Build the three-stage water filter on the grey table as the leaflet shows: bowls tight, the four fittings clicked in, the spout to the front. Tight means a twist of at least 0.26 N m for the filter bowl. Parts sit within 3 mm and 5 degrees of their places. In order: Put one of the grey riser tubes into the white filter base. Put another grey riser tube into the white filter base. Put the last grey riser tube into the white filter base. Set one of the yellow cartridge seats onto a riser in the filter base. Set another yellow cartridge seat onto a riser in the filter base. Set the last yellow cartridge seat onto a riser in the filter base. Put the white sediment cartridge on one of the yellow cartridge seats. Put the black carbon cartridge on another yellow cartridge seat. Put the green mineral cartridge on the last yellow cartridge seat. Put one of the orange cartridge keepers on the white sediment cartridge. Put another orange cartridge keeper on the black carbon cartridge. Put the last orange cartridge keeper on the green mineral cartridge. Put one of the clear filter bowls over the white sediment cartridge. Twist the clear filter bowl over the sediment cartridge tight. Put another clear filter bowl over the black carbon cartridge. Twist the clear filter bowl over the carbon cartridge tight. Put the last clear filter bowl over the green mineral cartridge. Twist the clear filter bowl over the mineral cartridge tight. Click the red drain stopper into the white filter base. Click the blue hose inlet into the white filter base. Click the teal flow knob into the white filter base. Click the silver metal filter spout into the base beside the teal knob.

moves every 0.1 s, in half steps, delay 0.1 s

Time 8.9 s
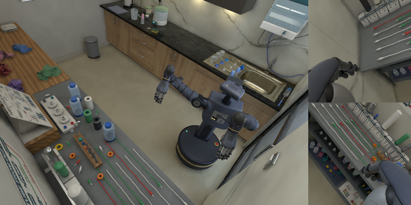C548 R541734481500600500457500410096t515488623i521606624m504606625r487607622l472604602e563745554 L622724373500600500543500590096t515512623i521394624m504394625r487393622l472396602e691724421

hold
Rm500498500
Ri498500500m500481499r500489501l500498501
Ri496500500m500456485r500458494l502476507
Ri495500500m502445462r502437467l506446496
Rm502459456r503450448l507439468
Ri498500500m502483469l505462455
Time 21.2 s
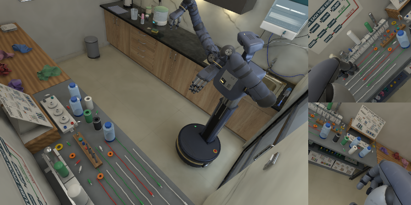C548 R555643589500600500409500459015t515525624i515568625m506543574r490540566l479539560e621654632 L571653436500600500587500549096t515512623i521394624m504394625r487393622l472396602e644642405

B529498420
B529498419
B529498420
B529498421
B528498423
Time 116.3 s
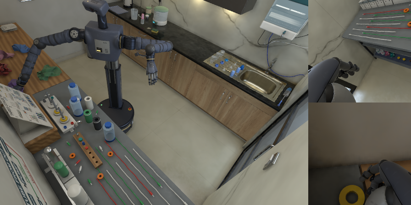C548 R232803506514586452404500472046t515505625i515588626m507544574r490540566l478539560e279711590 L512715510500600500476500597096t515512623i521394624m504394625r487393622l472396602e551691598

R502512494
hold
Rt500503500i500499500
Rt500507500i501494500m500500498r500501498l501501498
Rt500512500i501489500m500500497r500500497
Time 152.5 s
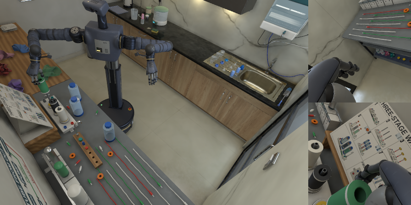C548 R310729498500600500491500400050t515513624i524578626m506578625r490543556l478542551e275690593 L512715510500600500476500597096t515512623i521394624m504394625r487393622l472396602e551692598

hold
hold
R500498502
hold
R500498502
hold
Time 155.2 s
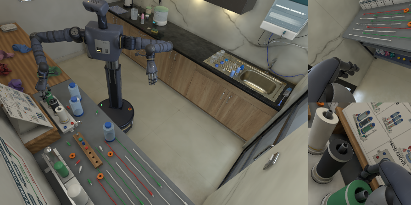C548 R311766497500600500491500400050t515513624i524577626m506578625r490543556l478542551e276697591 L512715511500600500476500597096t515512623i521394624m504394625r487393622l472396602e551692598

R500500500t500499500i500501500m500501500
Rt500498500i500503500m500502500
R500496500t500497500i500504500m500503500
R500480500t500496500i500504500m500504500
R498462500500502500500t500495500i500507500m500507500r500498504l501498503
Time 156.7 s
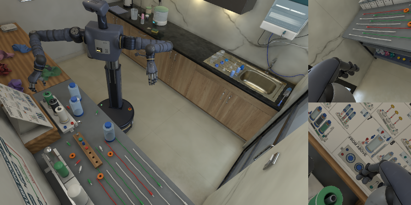C548 R300748499501600499446500416066t515506624i524587626m506587626r490541566l478540559e275694592 L512715511500600500476500597096t515512623i521394624m504394625r487393622l472396602e551692598

R476488506502530500500l501499501
R480494504502526500500
R486508502500520502500
R492522502500512502500
R496518502
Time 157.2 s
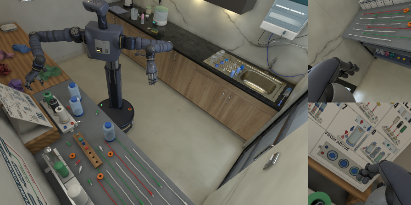C548 R296749500500600500428500430066t515506624i524587626m506587626r490540566l479539560e276695590 L512715510500600500476500597096t515512623i521394624m504394625r487393622l472396602e551692598

hold
hold
hold
B500500502
B500500507
B500500514
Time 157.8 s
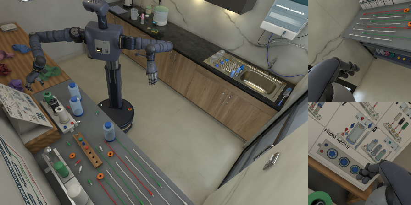C548 R296749499500600500429500430066t515506624i524587626m506587626r490540566l479539560e276695589 L513715511500600500475500597096t515512623i521394624m504394625r487393622l472396602e551692599

R502500500 B500500522
R504500498 B500500530
L502500502 B500500537
B500500543
L502500502 B500500549
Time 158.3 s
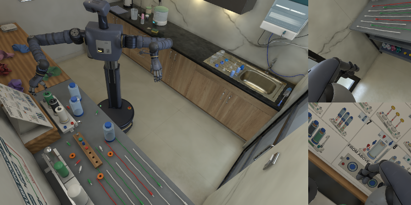C548 R311749485500600500438500421066t515506624i524587626m506587626r490540566l479539560e280696571 L524715524500600500464500593096t515512623i521394624m504394625r487393622l472396602e552692615

B500500555
B500500560
R502498500 B500500565
B500500569
R502500500 B500500573
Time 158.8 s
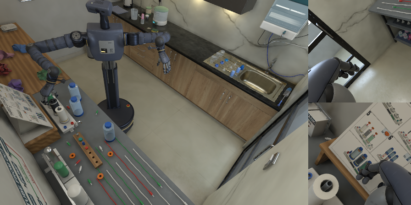C548 R348749462500600500461500408066t515506624i524587626m506587626r490540566l479539560e293696541 L544715556500600500441500580096t515512623i521394624m504394625r487393622l472396602e547692648

B500500576
L500500502 B500500579
B500500581
B500500582
B500500582
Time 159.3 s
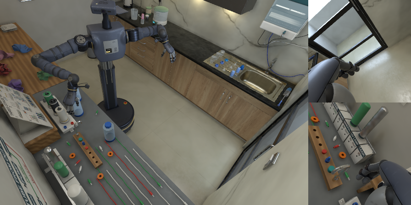C548 R392749450500600500488500401066t515506624i524587626m506587626r490540566l479539560e320696507 L554715594500600500421500561096t515512623i521394624m504394625r487393622l472396602e530692686

B500500582
R500500500 B500500582
B500500580
B500500578
B500500575
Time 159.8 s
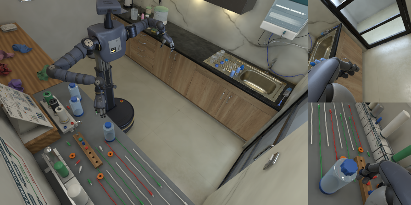C548 R448749451500600500522500402066t515506624i524587626m506587626r490540566l479539560e357696483 L552715641500600500405500531096t515512623i521394624m504394625r487393622l472396602e501692717

B500500571
B500500566
B500500562
B500500557
R498500500 B500500551
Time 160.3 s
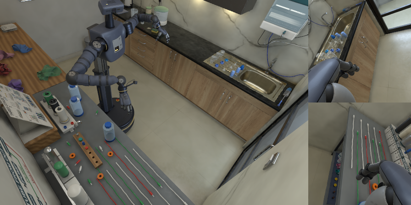C548 R485749464500600500544500410066t515506624i524587626m506587626r490540566l479539560e391696473 L541715673500600500400500507096t515512623i521394624m504394625r487393622l472396602e472692736

B500500545
R498500498 L500500498 B500500538
B500500531
R498500498 B500500524
L500498498 B500500517
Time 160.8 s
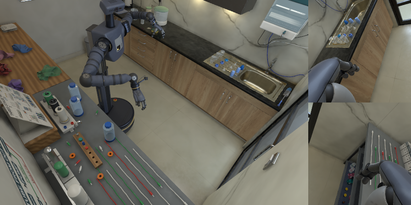C548 R503749473500600500555500417066t515506624i524587626m506587626r490540566l479539560e410696471 L532715688500600500400500495096t515512623i521394624m504394625r487393622l472396602e455692742

R498500498 L502498498 B500500510
B501500502
L500500498 B505500493
B511500483
B518499474
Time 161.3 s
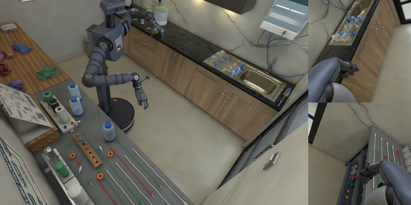C548 R502749472500600500554499416066t515506624i524587626m506587626r490540566l479539560e411695470 L535715686500600500400500496096t515512623i521394624m504394625r487393622l472396602e458691741

R504502496 L506502496 B524499465
R502502496 B530499458
L504500496 B536498450
R500502498 B541498442
R500502496502502500500 L502500496 B545497437
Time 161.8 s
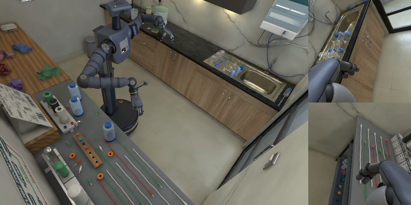C548 R493749452500600500539499408066t515506624i524587626m506587626r490540566l479539560e402695467 L563715657500600500401500514096t515512623i521394624m504394625r487393622l472396602e497691725

B548497432
R500502498500500500500 B551496428
B554496425
R498502498 B555496423
B555496422
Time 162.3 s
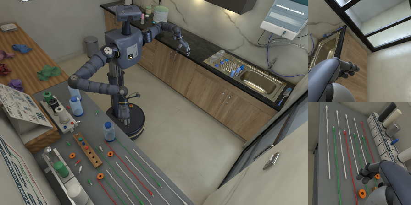C548 R468749422500600500508500400066t515506624i524587626m506587626r490540566l479539560e388695464 L599715595500600500410500544096t515512623i521394624m504394625r487393622l472396602e552691686

B556496421
L496498498 B555496422
B553496425
B551496428
B548496433
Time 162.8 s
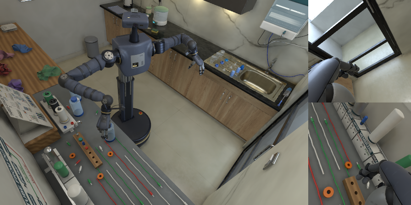C548 R438749402500600500478500402066t515506624i524587626m506587626r490540566l479539560e373695466 L613715529500600500427500568096t515512623i521394624m504394625r487393622l472396602e595691629

B543497439
B539497447
B534498454
R500498502 L500500506 B528498461
B522498469
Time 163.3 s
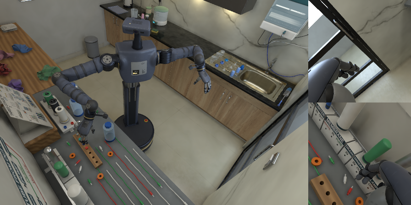C548 R417749395500600500461500408066t515506624i524587626m506587626r490540566l479539560e364695470 L612715489500600500440500580096t515512623i521394624m504394625r487393622l472396602e614691585

B517499478
B510499488
R504498502 L502498506
hold
R500496504 L500498506
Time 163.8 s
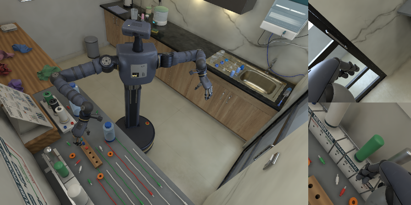C548 R413749393500600500458500409066t515506624i524587626m506587626r490540566l479539560e362696469 L611715480500600500443500582096t515512623i521394624m504394625r487393622l472396602e617691575

R498498502
hold
hold
hold
hold
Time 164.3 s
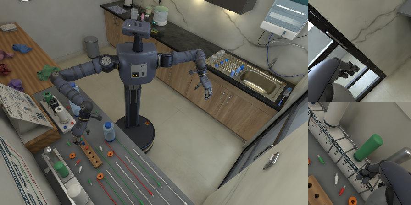C548 R412749393500600500457500410066t515506624i524587626m506587626r490540566l479539560e362695470 L611715479500600500444500583096t515512623i521394624m504394625r487393622l472396602e617691575

hold
hold
R494506498500506500500t500505500i500497500m500495500 B500500500
R488512496500514500500
R482518496500524500500i500496500
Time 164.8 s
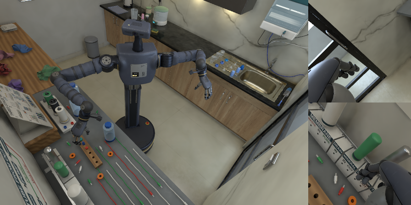C548 R411750393500600500453500412060t515509624i524585626m506584626r490540566l479539560e362696470 L611715480500600500444500583096t515512623i521394624m504394625r487393622l472396602e617691575

R478524496500532500500t500502500i500499500
R476526494500534500500t501508500i499496500m500496499r500500498l500501498
R474528494500534500500t500502500i500499500m500498500r500500499l500500499
R474528494500536502500t500499500m500501500r499500500l500500501
R474526494500536502500r500500501l500500501
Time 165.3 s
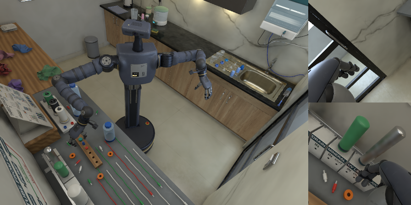C548 R404757391500600500427500432053t515513625i524582626m506581625r490540565l479539559e365700466 L611715480500600500444500583096t515512623i521394624m504394625r487393622l472396602e617691575

R474528494500536500500
R472528494500536500500
R474528494500534500500
R474526496500534500500
R474526496500536500500
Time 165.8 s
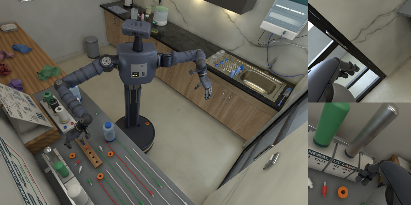C548 R396766390500600500407500463056t515511625i524582626m506583625r490540566l479539560e369705462 L611715480500600500444500583096t515512623i521394624m504394625r487393622l472396602e617691575

R472526496500536500500
R472528496500536502500
R472528494500536502500e518510482
R472528494500534500500
R474526496500534500500
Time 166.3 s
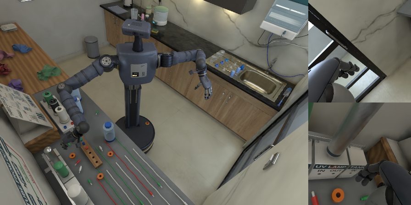C548 R388774388500600500400500497056t515511625i524582626m506583625r490540566l479539560e373709458 L611715480500600500444500583096t515512623i521394624m504394625r487393622l472396602e617691575

R474530498500534500500
R476534496500530500500
R482552498500522500500
R490568500500512500500
R496568500
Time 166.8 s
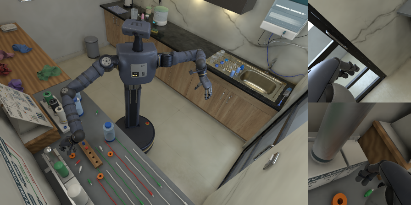C548 R383788388500600500402500518056t515511625i524582626m506583625r490540566l479539560e379715455 L611715480500600500444500583096t515512623i521394624m504394625r487393622l472396602e617691575

R500554500500502502500
R500530500
hold
hold
hold
R500512500
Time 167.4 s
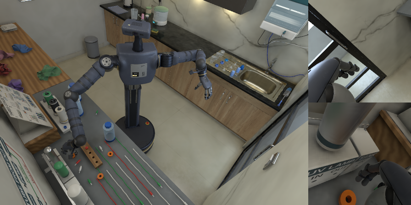C548 R383793388499600500402499518056t515511625i524582626m506583625r490540566l479539560e382719454 L611715480500600500444500583096t515512623i521394624m504394625r487393622l472396602e617691575

R500522500
R502526500
R502526498
R500526500500500498500
R500524502
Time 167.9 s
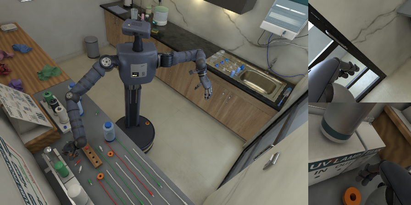C548 R383799387500600500402500518056t515511625i524582626m506583625r490540566l479539560e385722454 L611715480500600500444500583096t515512623i521394624m504394625r487393622l472396602e617691575

R500514500
R500504500
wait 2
R498500500t500505500i500495500m500495500
hold
Rt500505500i500495500m500495500
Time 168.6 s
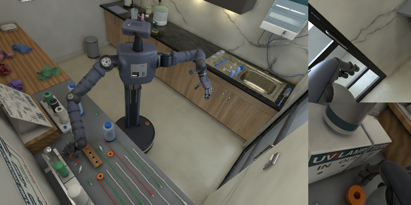C548 R383802388500600500402500518049t515515625i524579626m506579625r490540566l479539560e385723453 L611715480500600500444500583096t515512623i521394624m504394625r487393622l472396602e617691575

Rt500504500i500494500m500495500
Rt500504500i500494500m500495500
Rt500504500i500494500m500495500
Rt500504500i500493500m500495500
Rt500504500i500493500m500495500
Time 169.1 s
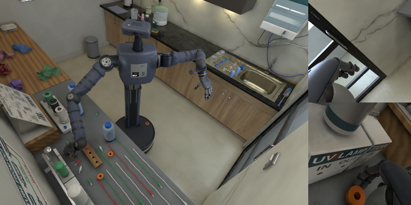C548 R383802388500600500402500518036t515520625i524570626m506572625r490540566l479539560e385723453 L611715480500600500444500583096t515512623i521394624m504394625r487393622l472396602e617691575

Rt500500499i500498500m500495500
Rm500495500
Rt500506499i499495499m500499499
Rt501512499i499493499m500498499r500500498l500500498
Rr500500497l501500497
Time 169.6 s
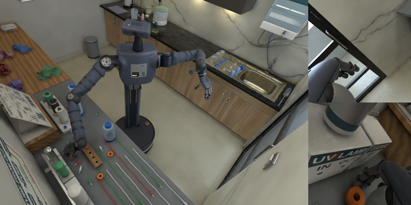C548 R383802388500600500402500518033t515519624i524567626m506568625r490540566l479539559e385723453 L611715480500600500444500583096t515512623i521394624m504394625r487393622l472396602e617691575

Rm500497499
R500490500t501509498i499494498r500500497l501501497
R500472500i499493498r500500497e486482500
R500452500t501510498l500500498e478472502
R500438500500498500500r500500497l500500498
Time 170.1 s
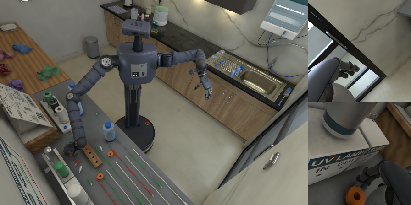C548 R383798388500600500402500518032t515521624i524567626m506569625r491540561l479540555e383719454 L611715480500600500444500583096t515512623i521394624m504394625r487393622l472396602e617692575

R504430502500494500500l500500498
R512424508500488500500t501511498i499493498m500497499r500501497l500501498
R520426514500478500500t501512498l500501498
R526434516500470500500t501513498i499492498m500496499
R530440518500466500500r499501499l500501499
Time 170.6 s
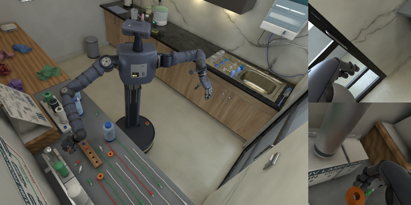C548 R386778390500600499400500505032t514521624i524567626m506568625r491541558l479541552e374711458 L611715480500600500444500583096t515512623i521394624m504394625r487393622l472396602e617692575

R532442520502466500500t502512498
R532442520502466500500r499501499
R530442520500466500500
R530442520500466500500
R530442520500466498500r500502499
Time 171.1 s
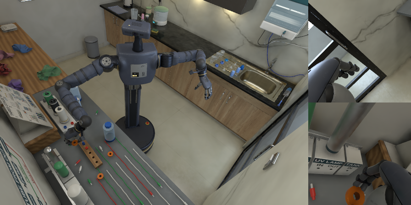C548 R396760396500600499405499469031t515521624i524567626m506568625r490542556l478542551e367703464 L611715480500600500444500583096t515512623i521394624m504394625r487393622l472396602e617692575

R530442520502466498500
R530442520502466500500e482466518
R528448518500468500500e486470516
R522460516500474500500
R516480512500480500500
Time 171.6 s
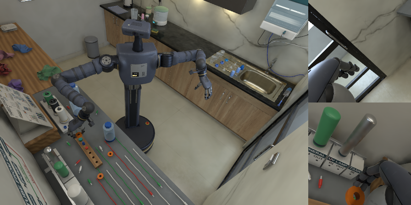C548 R404746401500600500418500442031t515521624i524567626m506568625r490543556l478542551e363696469 L611715480500600500444500583096t515512623i521394624m504394625r487393622l472396602e617691575

R512502508500486498500
R508514506502490498500
hold
R500502500500500500500
hold
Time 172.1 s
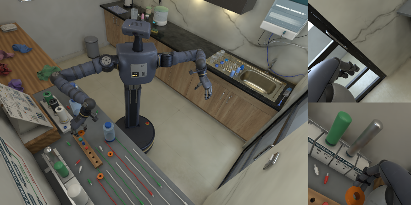C548 R405747402500600500423500436031t515521624i524567626m506568625r490543556l478542551e362696470 L611715480500600500444500583096t515512623i521394624m504394625r487393622l472396602e617691575

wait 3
R500500498
R500500496
hold
hold
Rt503512498i498491498
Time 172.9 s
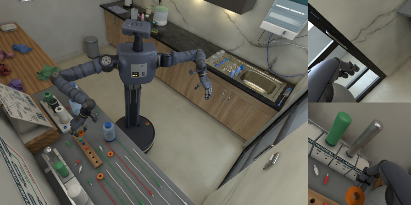C548 R405747402500600500423500436031t515521624i524567626m506568625r490543556l478542551e362696470 L611715480500600500444500583096t515512623i521394624m504394625r487393622l472396602e617691575

B500500499
B500500493
B500500480
R498500502 B500500465
L496498498 B500500452
